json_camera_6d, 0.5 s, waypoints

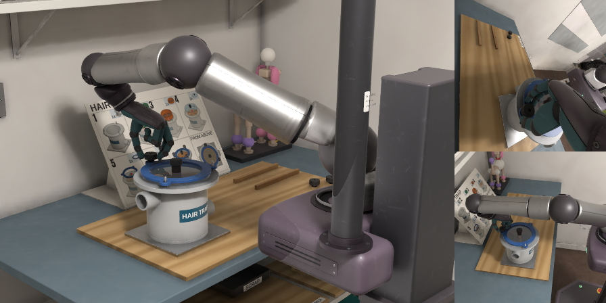R -182 5 1649, -1 96 29, 100 -2 8, 29, tips 17 24 124, 23 69 125, 6 67 125, -11 43 56, -22 42 51. Base. Camera 685, 0 -96 -29
{"arm": {"position": [-0.182, 0.005, 1.649], "rotation": [-0.083, -0.287, 0.954, 0.997, -0.017, 0.081], "gripper": 0.029, "thumb": [0.017, 0.024, 0.124], "index": [0.023, 0.069, 0.125], "middle": [0.006, 0.067, 0.125], "ring": [-0.011, 0.043, 0.056], "little": [-0.022, 0.042, 0.051]}, "base": [0.000, 0.000, 0.000]}

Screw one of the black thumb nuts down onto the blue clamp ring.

{"arm": {"position": [-0.183, 0.004, 1.649], "rotation": [-0.974, -0.069, 0.217, 0.227, -0.284, 0.932], "gripper": 0.035, "thumb": [0.016, 0.022, 0.124], "index": [0.023, 0.071, 0.125], "middle": [0.006, 0.072, 0.126], "ring": [-0.011, 0.041, 0.064], "little": [-0.022, 0.040, 0.057]}, "base": [0.000, 0.000, 0.000]}
